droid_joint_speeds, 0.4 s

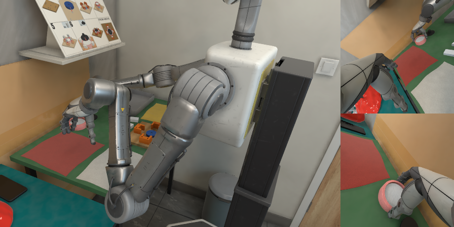R joints 63 11 -61 46 63 -42 -2, 804 21 29, 0 0 -100, 71 70 0, 84, tips 11 2 135, 25 101 136, 7 102 135, -11 44 65. L joints 14 20 -11 143 13 -115 28, 487 264 196, 0 0 -100, -100 0 0, 104, tips 9 10 133, 25 -112 135, 6 -113 135, -11 -113 131. Torso joints 760. Base. Camera -118 771 696, 40 -79 -46, -86 -50 10

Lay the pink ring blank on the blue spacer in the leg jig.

[0.00, 0.04, 0.01, 0.08, -0.03, -0.04, 0.05, 0.39, 0.001, 0.005, -0.004, 0.002, -0.006, -0.002, 0.000, -0.008, -0.002, 0.000, 0.003, -0.007, 0.00, 0.00, 0.00, 0.00, 0.00, 0.00, 0.00, 0.00, 0.000, 0.000, 0.000, 0.000, 0.000, 0.000, 0.000, 0.000, 0.000, 0.000, 0.000, 0.000, 0.000, 0.000, 0.000, 0.000]
